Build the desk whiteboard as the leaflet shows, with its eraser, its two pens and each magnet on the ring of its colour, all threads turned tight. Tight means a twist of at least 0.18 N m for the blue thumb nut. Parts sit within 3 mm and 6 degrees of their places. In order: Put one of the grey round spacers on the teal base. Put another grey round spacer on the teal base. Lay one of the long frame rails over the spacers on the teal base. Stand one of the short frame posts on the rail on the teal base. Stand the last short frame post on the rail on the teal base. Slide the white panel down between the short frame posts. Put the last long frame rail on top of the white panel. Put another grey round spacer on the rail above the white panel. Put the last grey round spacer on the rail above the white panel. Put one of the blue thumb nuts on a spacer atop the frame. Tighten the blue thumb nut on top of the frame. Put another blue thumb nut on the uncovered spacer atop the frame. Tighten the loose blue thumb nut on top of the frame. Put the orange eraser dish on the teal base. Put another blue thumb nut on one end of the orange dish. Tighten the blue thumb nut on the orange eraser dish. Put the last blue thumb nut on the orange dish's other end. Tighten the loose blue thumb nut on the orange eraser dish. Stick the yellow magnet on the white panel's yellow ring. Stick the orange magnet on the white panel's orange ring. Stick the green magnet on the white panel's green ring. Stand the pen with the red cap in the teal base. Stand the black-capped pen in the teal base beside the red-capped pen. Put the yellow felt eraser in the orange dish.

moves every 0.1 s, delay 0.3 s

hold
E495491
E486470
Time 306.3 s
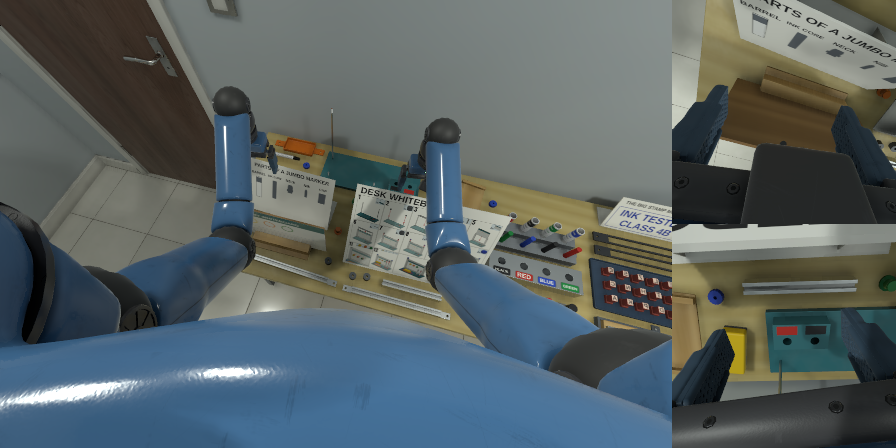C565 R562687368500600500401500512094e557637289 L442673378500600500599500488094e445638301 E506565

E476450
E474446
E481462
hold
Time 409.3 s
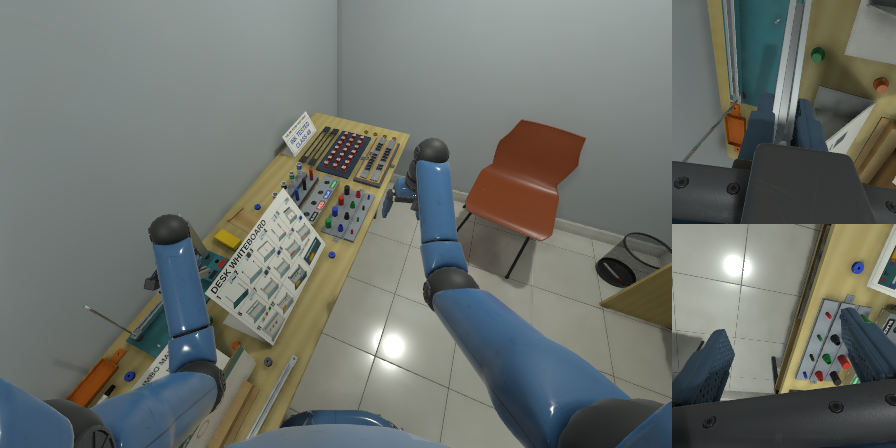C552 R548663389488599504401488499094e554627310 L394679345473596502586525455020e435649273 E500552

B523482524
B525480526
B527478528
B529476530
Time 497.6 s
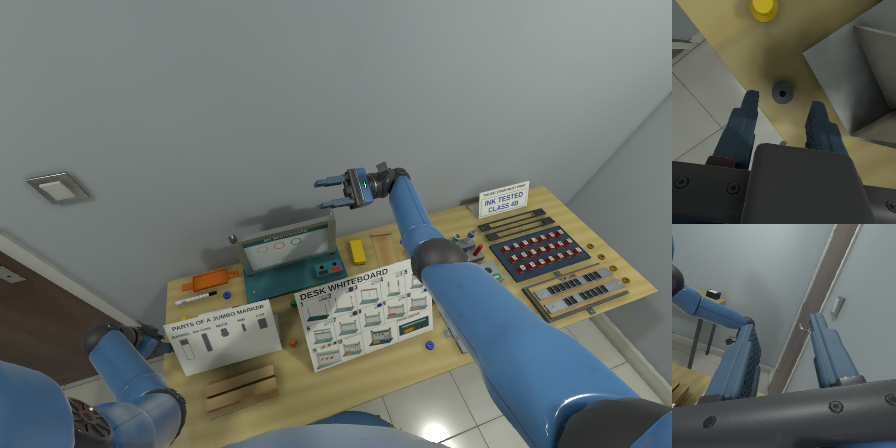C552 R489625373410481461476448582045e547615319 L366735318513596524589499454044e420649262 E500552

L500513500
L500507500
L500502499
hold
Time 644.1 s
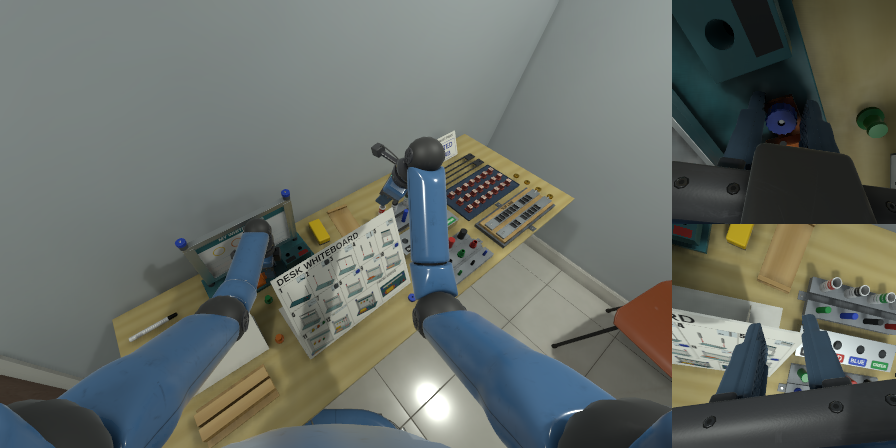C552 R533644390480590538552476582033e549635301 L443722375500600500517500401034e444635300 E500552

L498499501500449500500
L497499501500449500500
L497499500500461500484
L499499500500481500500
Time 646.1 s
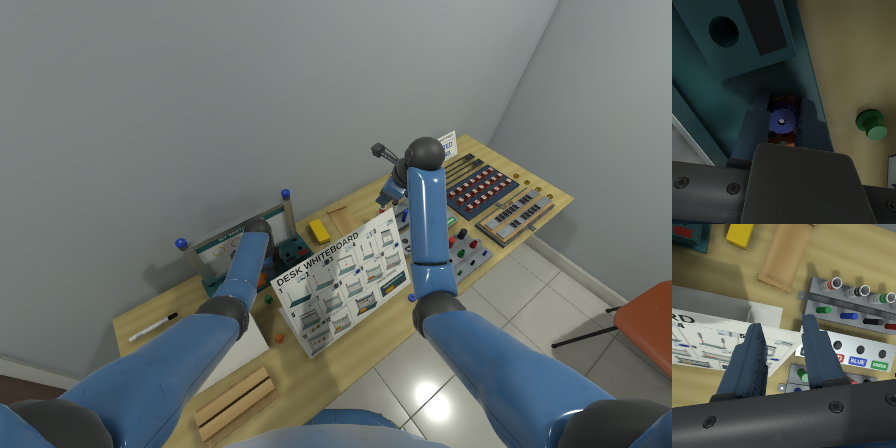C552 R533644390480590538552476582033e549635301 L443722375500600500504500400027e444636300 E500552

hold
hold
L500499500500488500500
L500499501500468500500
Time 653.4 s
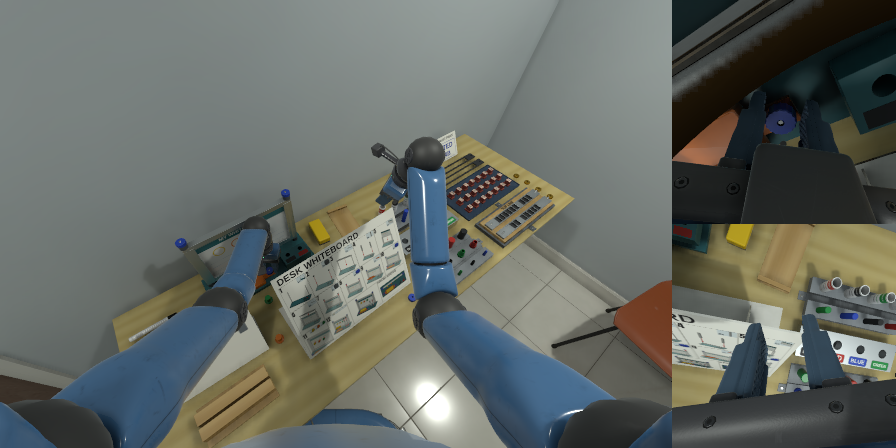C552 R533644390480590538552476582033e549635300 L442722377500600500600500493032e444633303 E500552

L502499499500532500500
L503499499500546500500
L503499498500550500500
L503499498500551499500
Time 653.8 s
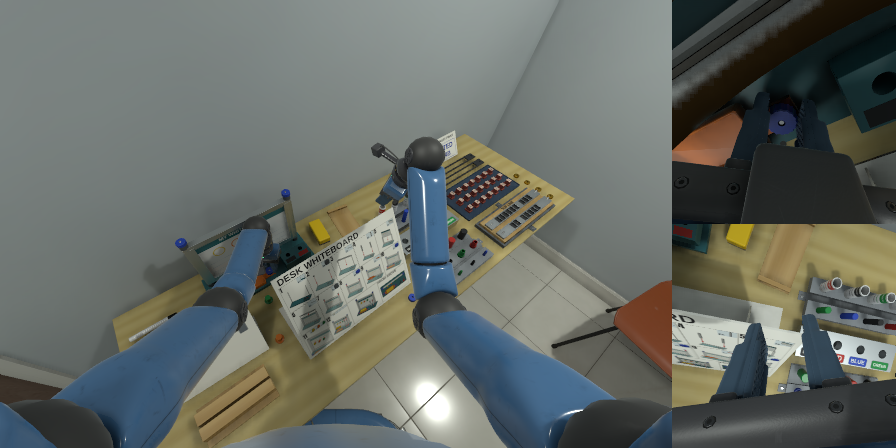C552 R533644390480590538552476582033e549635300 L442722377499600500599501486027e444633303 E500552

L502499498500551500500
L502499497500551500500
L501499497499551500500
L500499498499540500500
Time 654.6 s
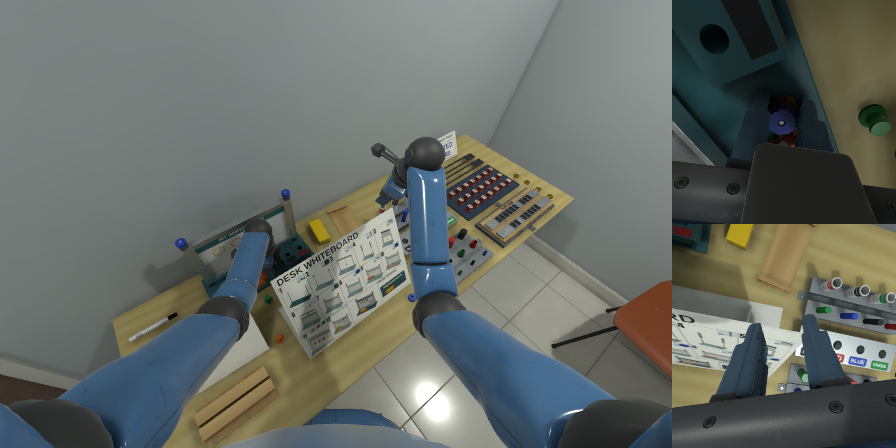C552 R533644390480590538552476582033e549635301 L443722375500600500498500400027e444636300 E500552

L500499501500500500510
L500499501500500500506
hold
hold
L500500499499500500500
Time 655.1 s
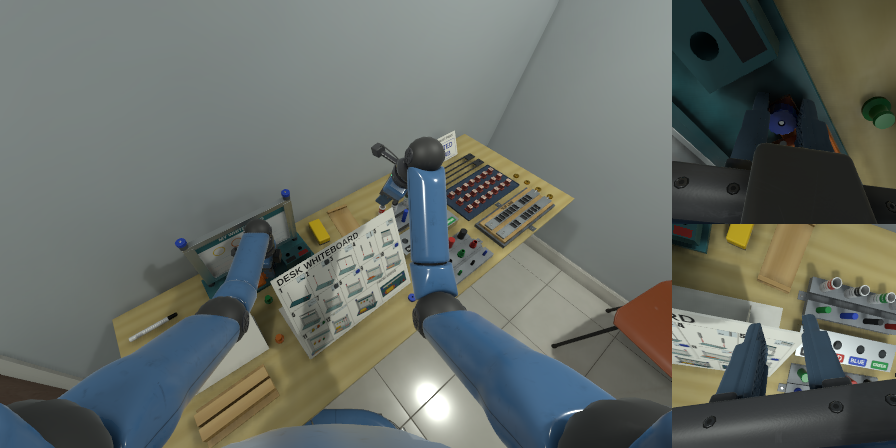C552 R533644390480590538552476582033e549635301 L443722375500600500494500400027e444636299 E500552

hold
L500500500500488500500
L500500501500468500500
L499499503500454500500
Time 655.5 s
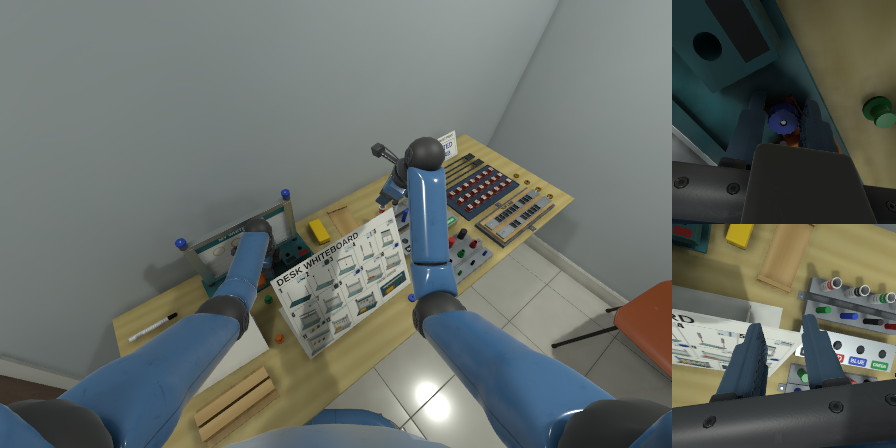C552 R533644390480590538552476582033e549635300 L443722375500600500494500400033e444636300 E500552

L499499503500449500500
L498500502500449500500
L498500502501449500500
L497499502501449500500
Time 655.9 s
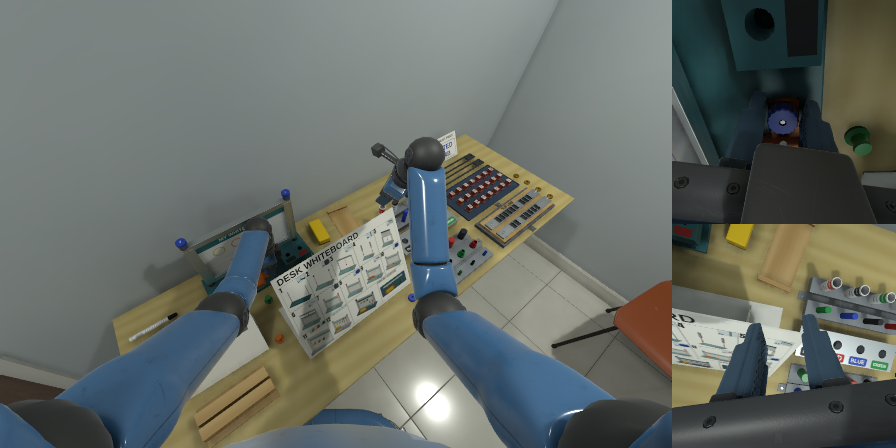C552 R533644390480590538552476582033e549635301 L443722376500600500544500410033e444634301 E500552

L497500500500449500500
L498500500500460500485
L499500500500481500500
hold
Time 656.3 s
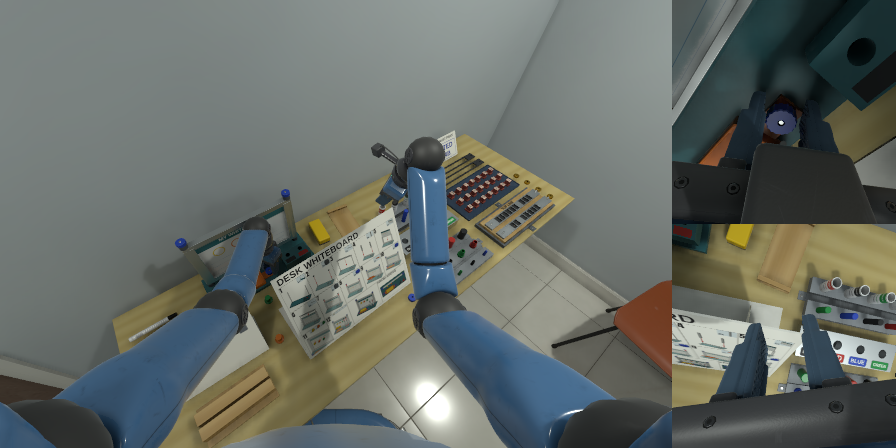C552 R533644390480590538552476582033e549635300 L442722377500600500594500467033e444634302 E500552

L500499500
hold
hold
L501499500500512500500
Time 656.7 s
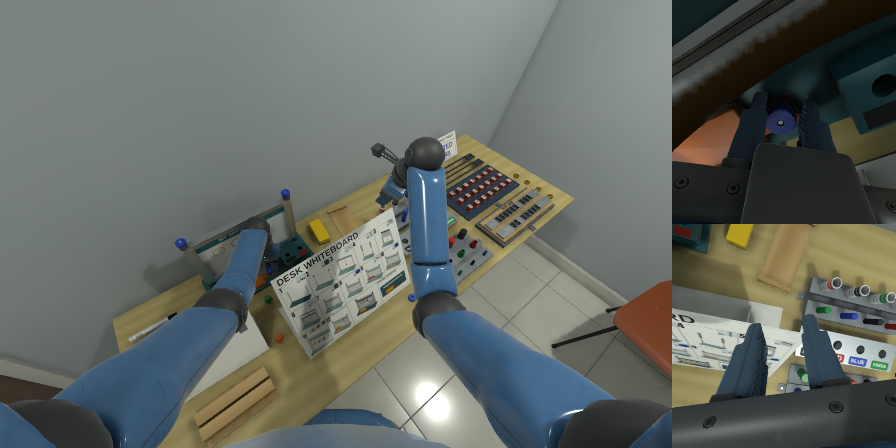C552 R533644390480590538552476582033e549635300 L442722377500600500600500493030e444633303 E500552

L503499499500532500500
L503499499500546500500
L503499498500551500500
L503499498500551500500
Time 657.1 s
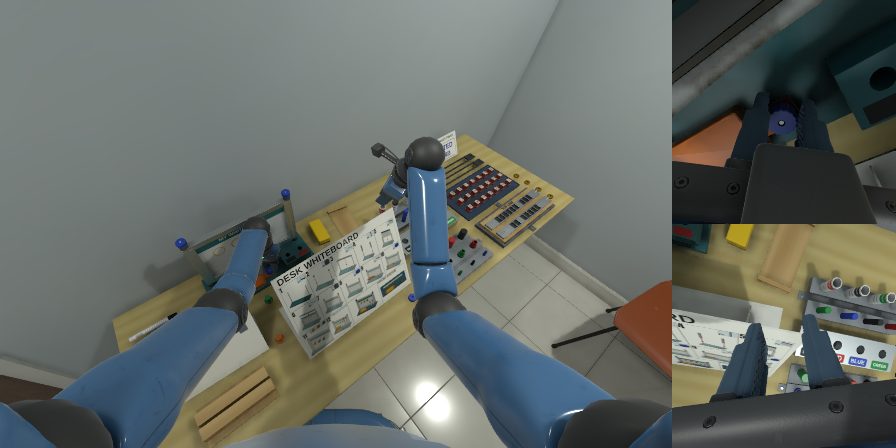C552 R533644390480590538552476582033e549635300 L442722377500600500598500479027e444633302 E500552

L502499498499551500500
L502499497499551500500
L501499497500552500500
L500499498500540500510
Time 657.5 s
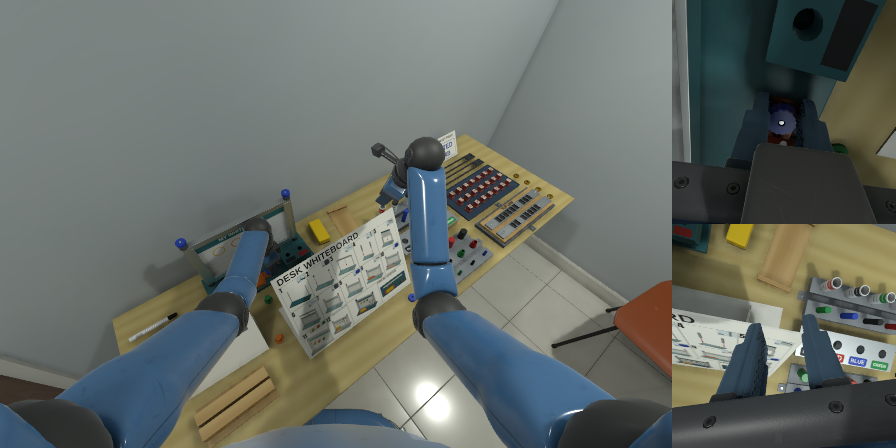C552 R533644390480590538552476582033e549635300 L443722376500600500556500417027e444634301 E500552

L500499500499519500506
hold
L500499501500500500500
hold
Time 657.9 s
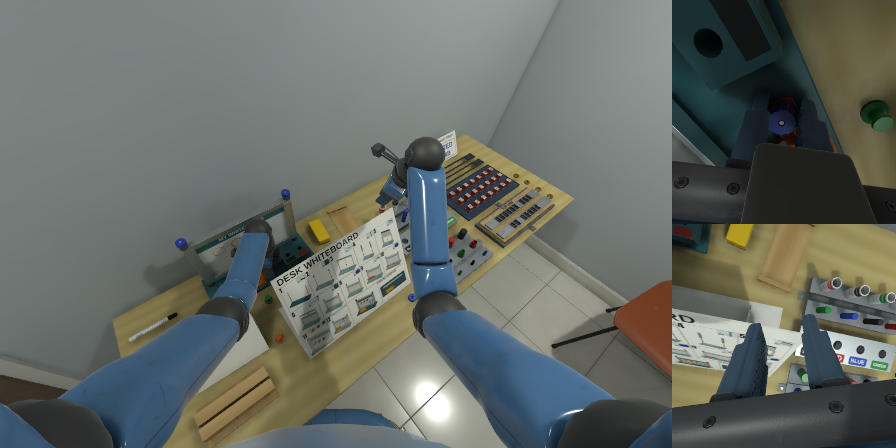C552 R533644390480590538552476582033e549635301 L443722375500600500495500400027e444636299 E500552

hold
L500500500500488500500
L500499501500467500500
L499499502500453500500
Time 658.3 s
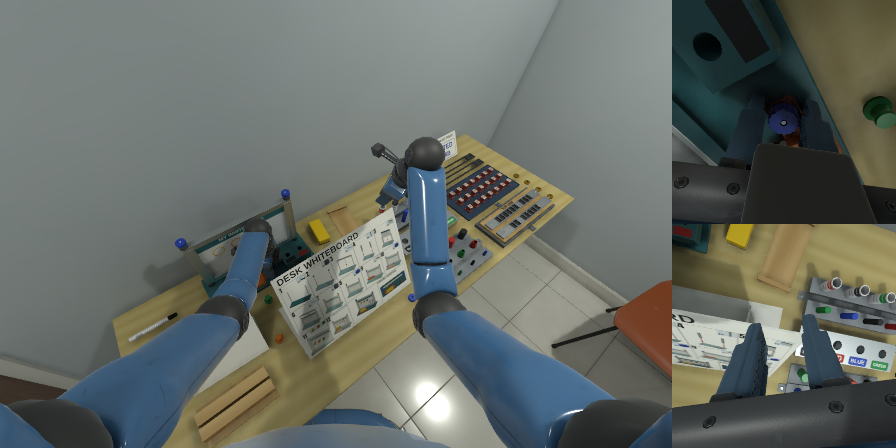C552 R533644390480590538552476582033e549635300 L443722375500600500494500400033e444636300 E500552

L499500503500450500500
L498500503500449500500
L498500502500449500500
L497499501500449500500
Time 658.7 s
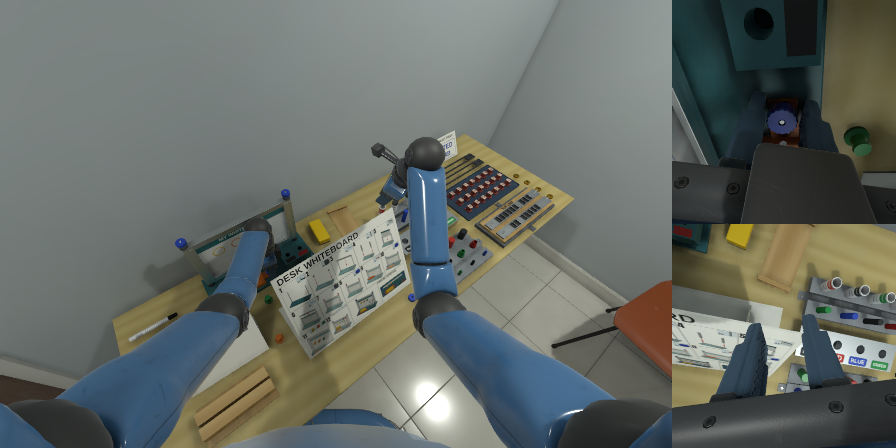C552 R533644390480590538552476582033e549635301 L443722376500600500544500410033e444635301 E500552

L497499501500449500500
L498500500500461500485
L499500500500481500500
hold
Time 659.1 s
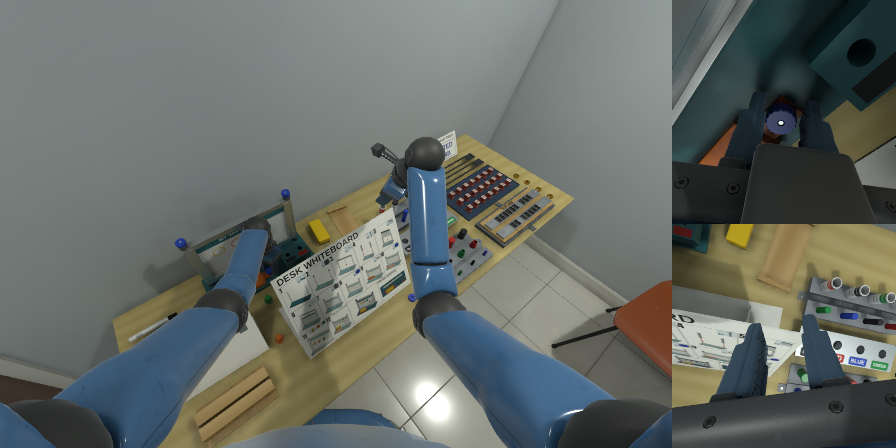C552 R533644390480590538552476582033e549635300 L442722377500600500591500458033e444633302 E500552

hold
hold
hold
L502499500500512500500
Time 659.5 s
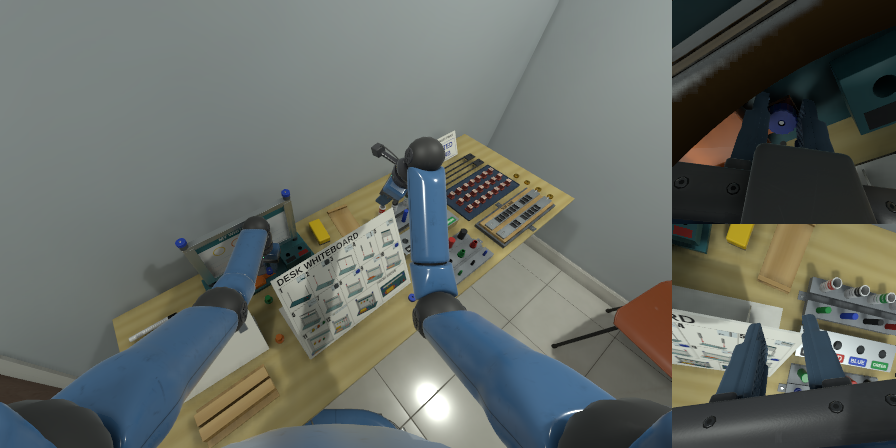C552 R533644390480590538552476582033e549635300 L442722377500600500600500493027e444633303 E500552

L503499499500532500500
L503499499500546500500
L503499498500551500500
L503499498500551500500
L503499498500551500500
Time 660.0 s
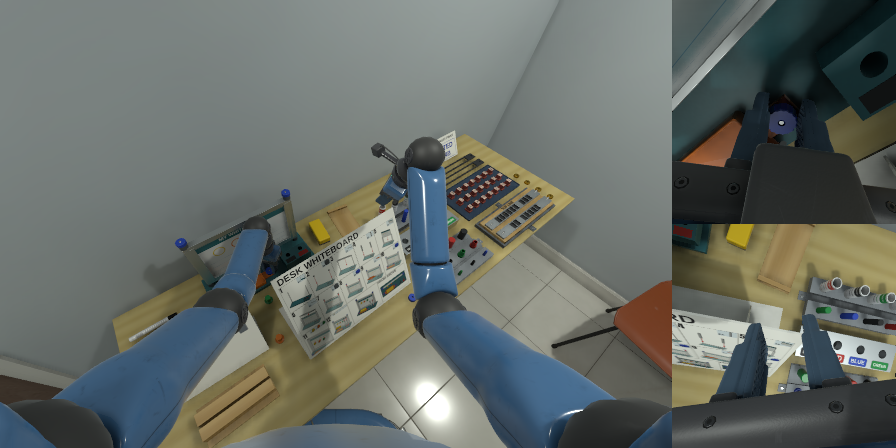C552 R533644390480590538552476582033e549635300 L442722377499600500593500462027e444633302 E500552

L502499498500551500500
L501499497500551500500
L501499498500540500510
L500499500499519500506
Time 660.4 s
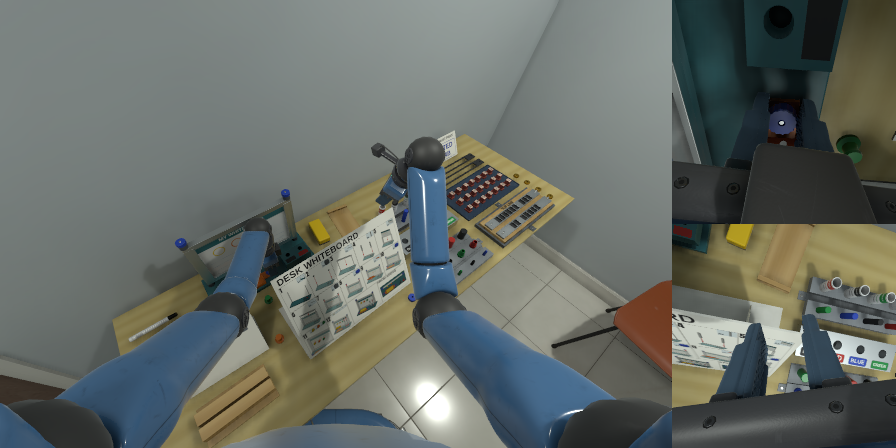C552 R533644390480590538552476582033e549635300 L443722376500600500548500412027e444635301 E500552

hold
L500499501500500500500
L500499501500500500500
hold
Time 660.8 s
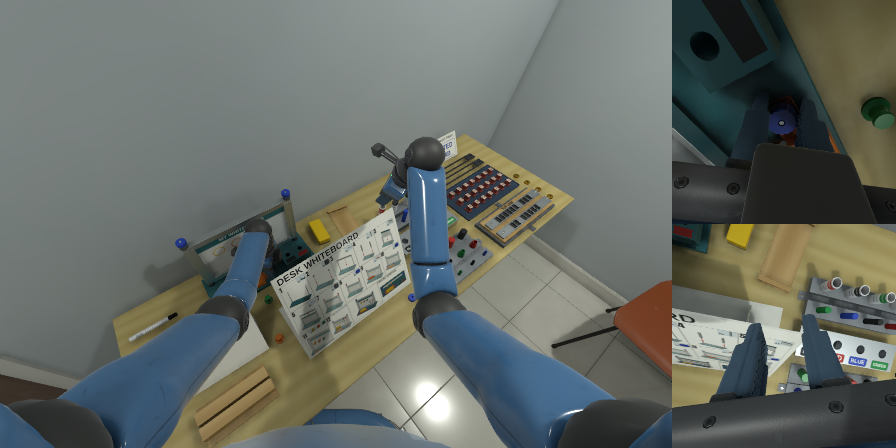C552 R533644390480590538552476582033e549635301 L443722375500600500494500400027e444636300 E500552

hold
hold
L500500500500488500500
L500500501500467500500
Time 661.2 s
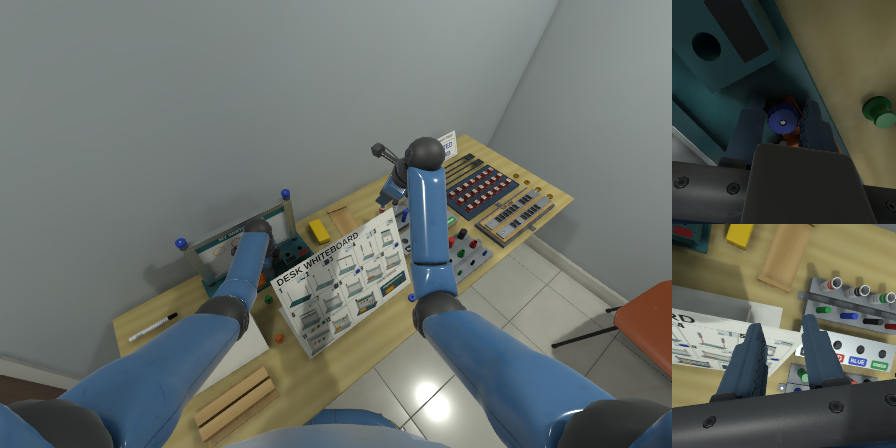C552 R533644390480590538552476582033e549635301 L443722375500600500494500400033e444636300 E500552

L499500502500454500500
L499499503500450500500
L498500503500449500500
L498500502500449500500
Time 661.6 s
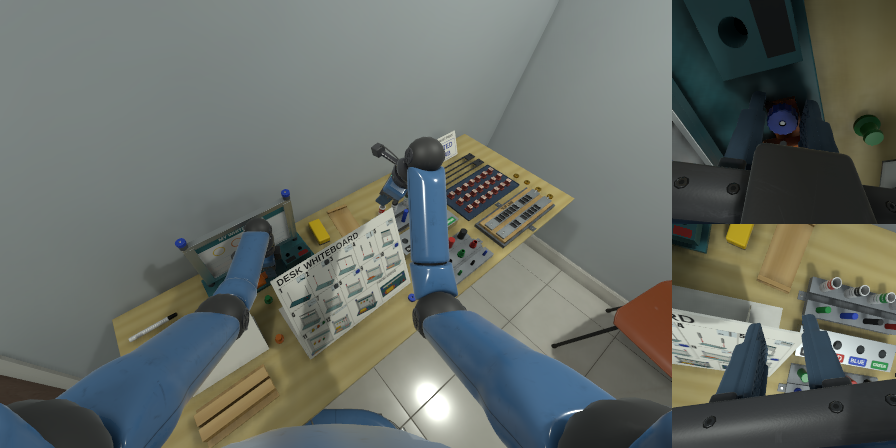C552 R533644390480590538552476582033e549635300 L443722375500600500526500403033e444635300 E500552

L497499501500449500500
L497499500500449500500
L498500500500460500485
L499500500500481500500
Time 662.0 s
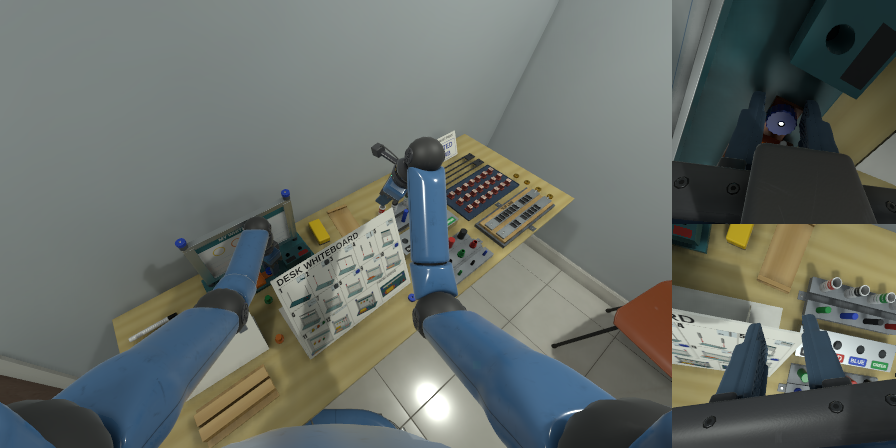C552 R533644390480590538552476582033e549635300 L443722377500600500586500449033e444633302 E500552

hold
hold
L500500500500500500500
hold
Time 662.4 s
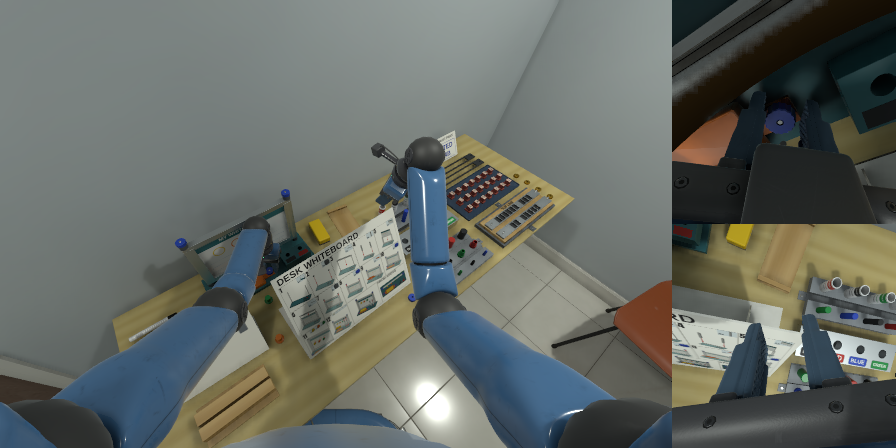C552 R533644390480590538552476582033e549635300 L442722377500600500600500493033e444633303 E500552

L502500500500512500500
L503500499500532500500
L504500499500546500500
L503500498500551500500
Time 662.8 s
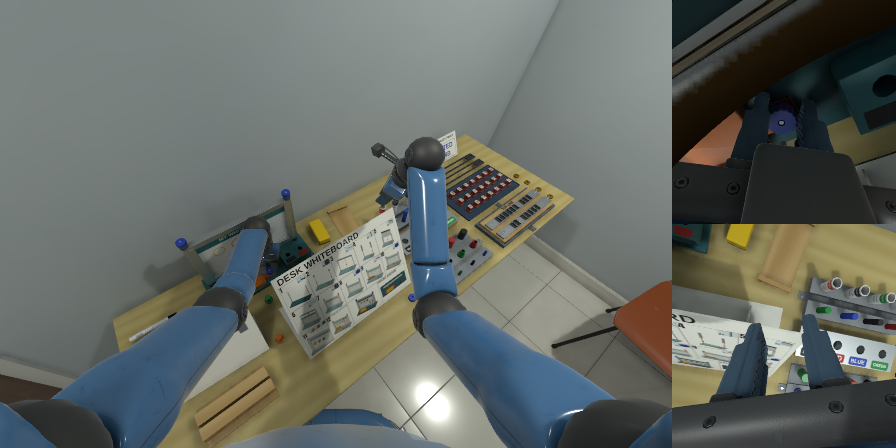C552 R533644390480590538552476582033e549635301 L442722377500600500600500490027e444633303 E500552

L503500498500552500500
L502500498500551500500
L502499498500551500500
L501499497500552500500
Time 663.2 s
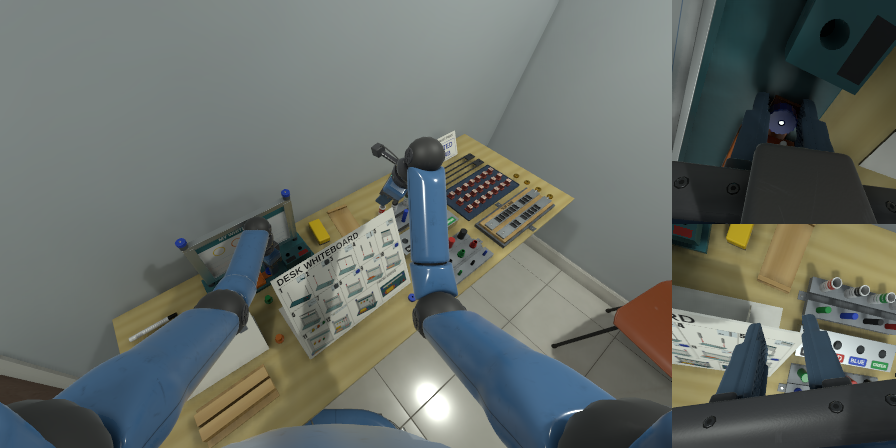C552 R533644390480590538552476582033e549635301 L443722376500600500571500430027e444634302 E500552

L501499498499540500510
L500499500499519500506
hold
L500500500500500500500
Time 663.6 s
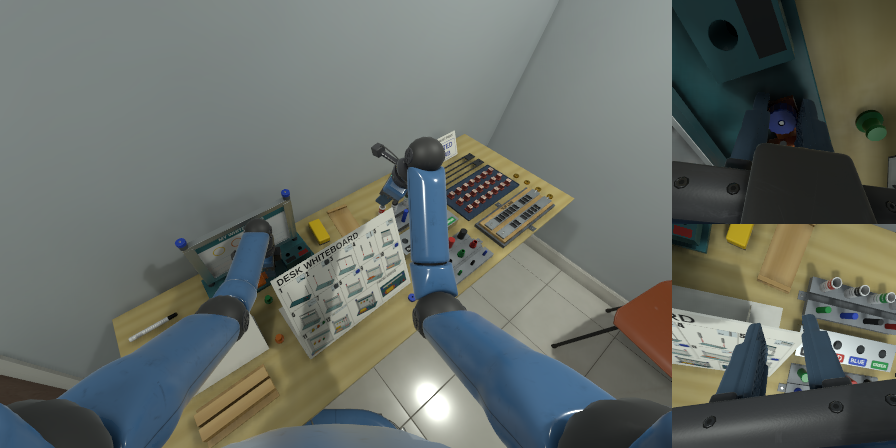C552 R533644390480590538552476582033e549635300 L443722375500600500503500400027e444636300 E500552

L500500500500488500500
L500500501500467500500
L499499503500453500500
L499500503500450500500
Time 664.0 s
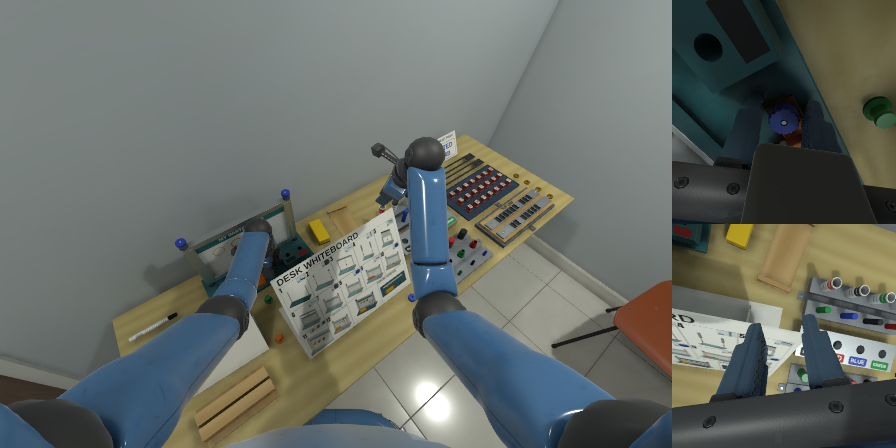C552 R533644390480590538552476582033e549635300 L443722375500600500494500400037e444635300 E500552

L498500502500449500500
L498500501500449500500
L497499502500449500500
L497499501500449500500
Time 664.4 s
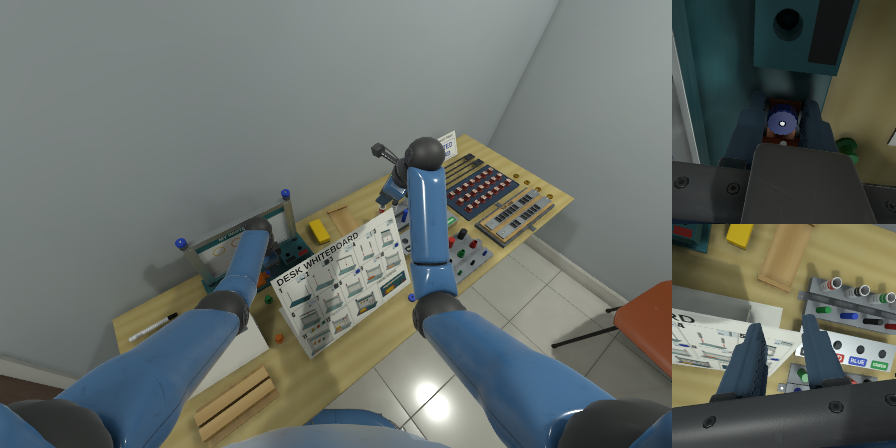C552 R533644390480590538552476582033e549635301 L443722376500600500560500420033e444634302 E500552

L498499500500460500485
L499500500500481500500
hold
hold
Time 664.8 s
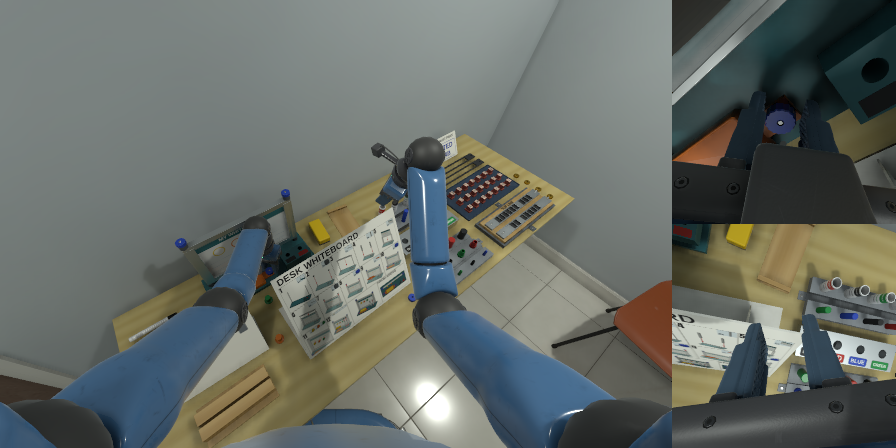C552 R533644390480590538552476582033e549635300 L442722377500600500599500484033e444633303 E500552

hold
hold
L502500499500509500500
L503500499500526500500
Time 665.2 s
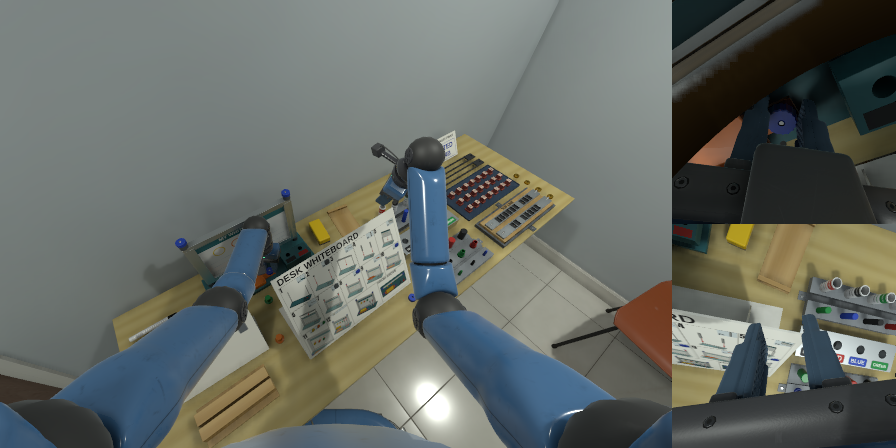C552 R533644390480590538552476582033e549635300 L442722377500600500600500493027e444633303 E500552

L503500499500528500500
L502500499500515500500
hold
hold
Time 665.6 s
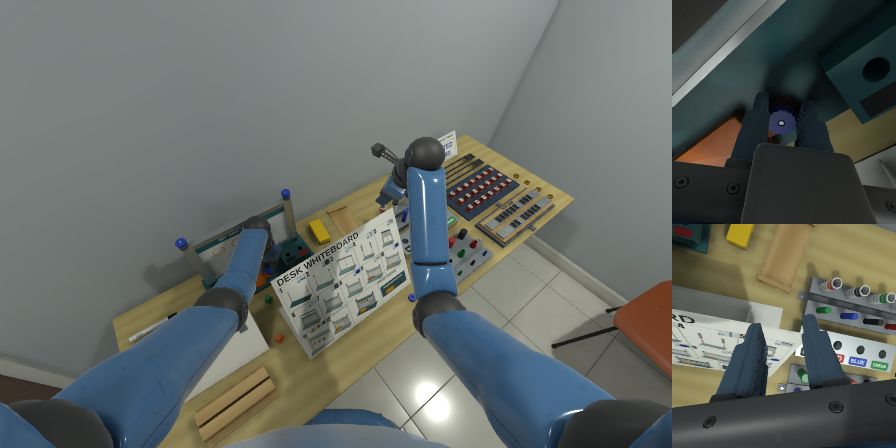C552 R533644390480590538552476582033e549635300 L442722377500600500595500470027e444633303 E500552

L501500499500508500500
L502500499500516500500
L502500499500518500500
L502500499500518500500
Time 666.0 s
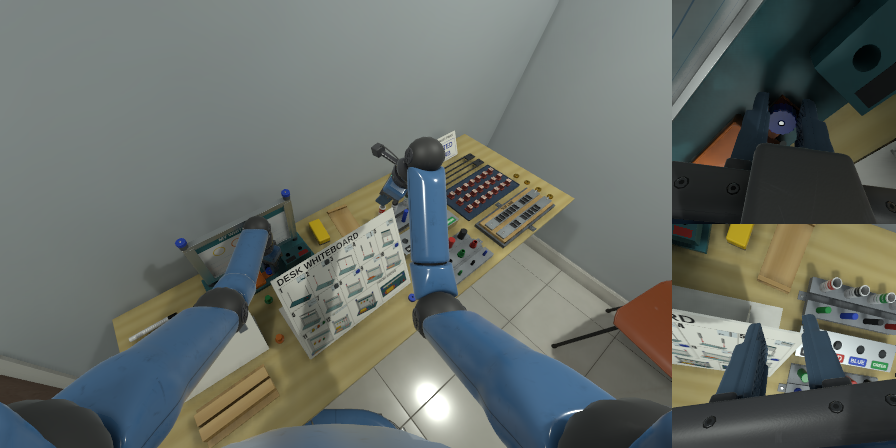C552 R533644390480590538552476582033e549635300 L442722377500600500592500462027e444633303 E500552

L502500499500519500500
L501500499500519500500
L501500499500519500500
L501500499500518500500
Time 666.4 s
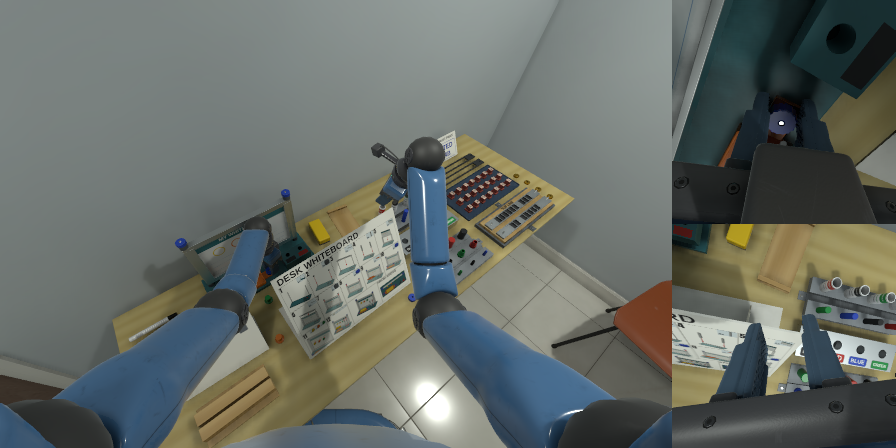C552 R533644390480590538552476582033e549635301 L443722377499600500579500439027e444634302 E500552

L501500499500514500500
L500500500500498500500
hold
hold
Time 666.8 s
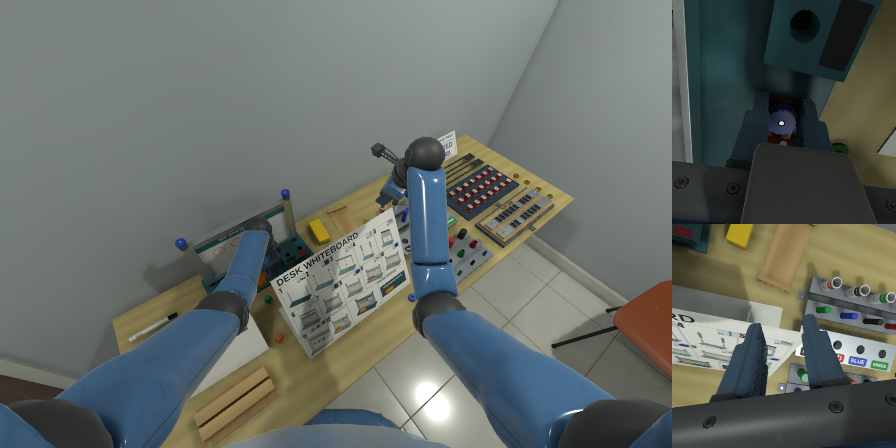C552 R533644390480590538552476582033e549635301 L443722376499600500561501421027e444634302 E500552

hold
hold
L499500499500506500500
L499500498500514499500
L499500497500520499500
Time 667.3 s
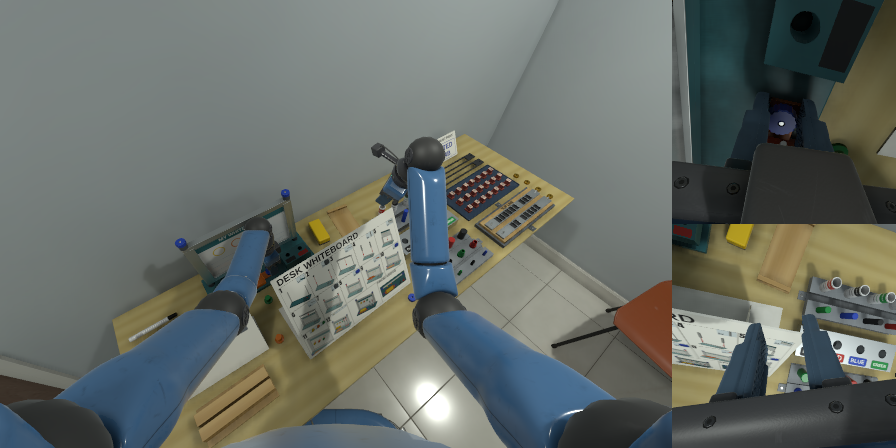C552 R533644390480590538552476582033e549635300 L443722376499600500563501422027e444634302 E500552

L499500498500521500500
L499500499500514500500
hold
L500500500
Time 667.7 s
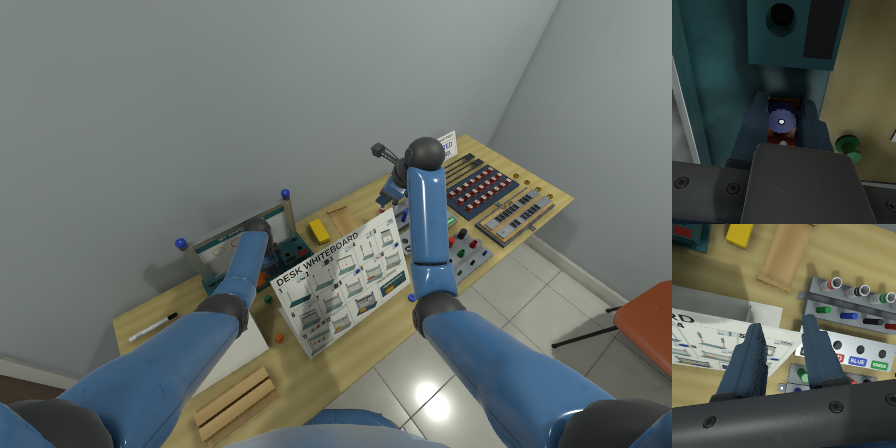C552 R533644390480590538552476582033e549635300 L443722376500600500549500413027e444635301 E500552

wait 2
L500500500500499500510
L500500500500494500507
L499500501500477500500
L499500502500461500500
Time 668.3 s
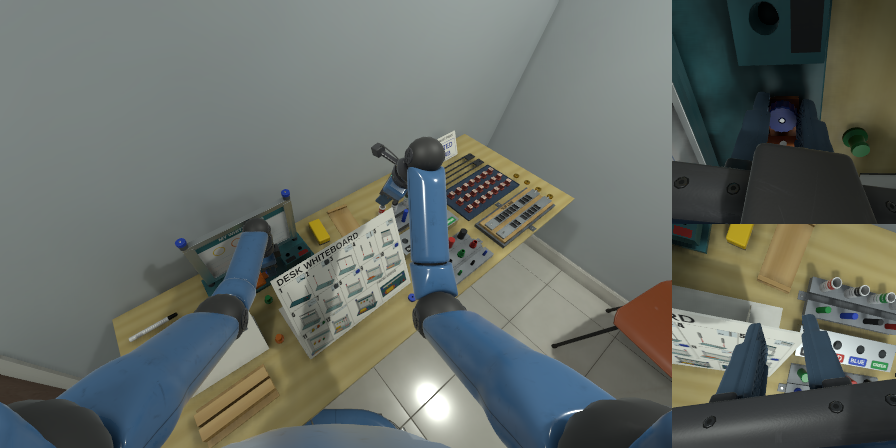C552 R533644390480590538552476582033e549635301 L443722375500600500539500408026e444635300 E500552

L498499502500454500500
L498499501500455500484
L498500500500472500500
L499500500500490500500
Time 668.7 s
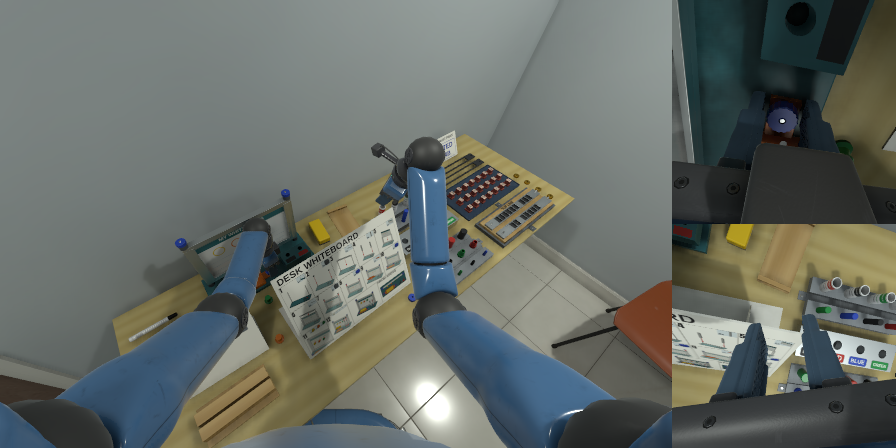C552 R533644390480590538552476582033e549635300 L442722376500600500566500425033e444635301 E500552

hold
hold
hold
L500500500500507500500
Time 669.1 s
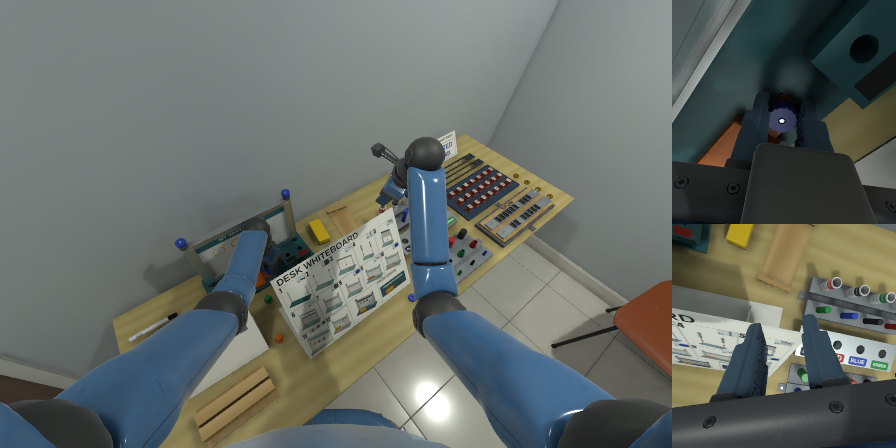C552 R533644390480590538552476582033e549635301 L442722376500600500591500459027e444634302 E500552

L501500500500514500500
L501500499500518500500
L499500500500495500500
hold
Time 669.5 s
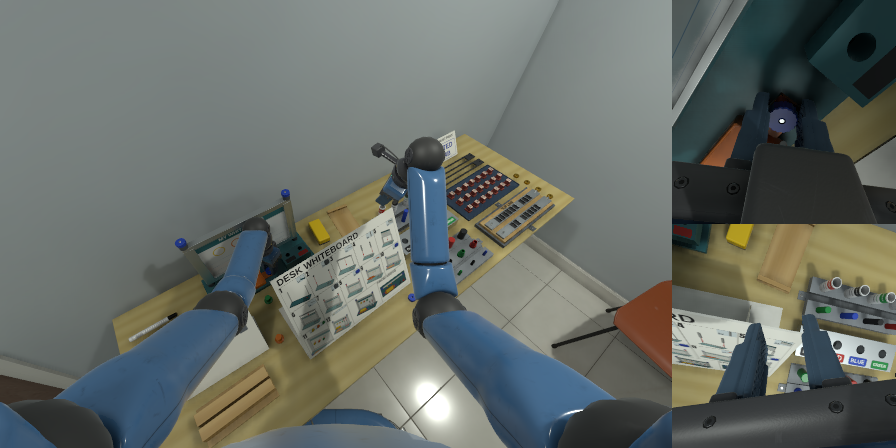C552 R533644390480590538552476582033e549635301 L442722376500600500589500454027e444634302 E500552

hold
hold
L500500500
L500500500500503500500
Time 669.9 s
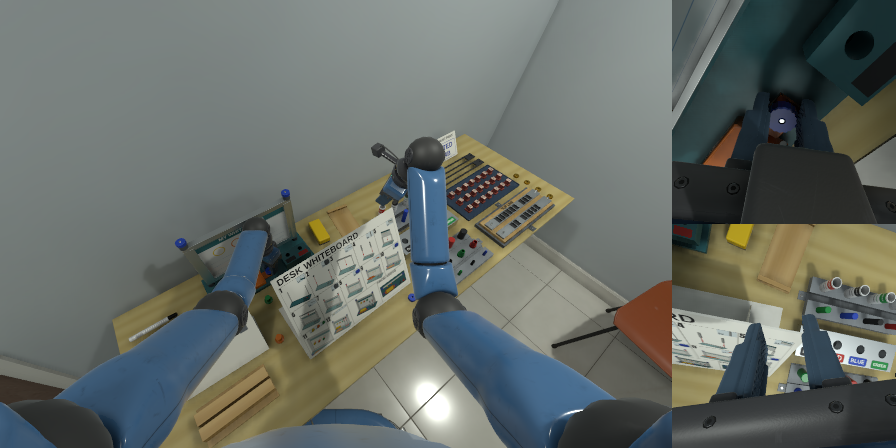C552 R533644390480590538552476582033e549635301 L442722376500600500589500454026e444634302 E500552

L501500500500511500500
L501500500500518500500
L501500500500521500500
L501500499500518500500
L500500500500511500500
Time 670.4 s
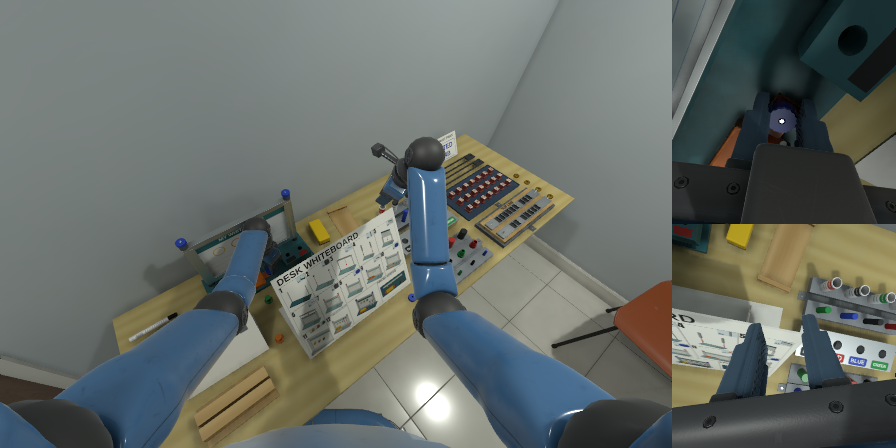C552 R533644390480590538552476582033e549635301 L442722376500600500586500449026e444634302 E500552

hold
hold
hold
hold
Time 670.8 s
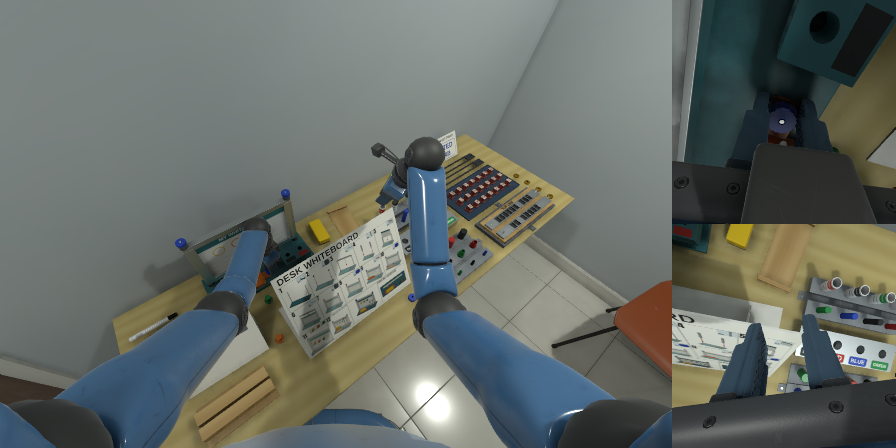C552 R533644390480590538552476582033e549635301 L443722376500600500572500430026e444634302 E500552

L500500500500501500510
L500500500500501500507
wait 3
L500499500500501500500
hold
hold
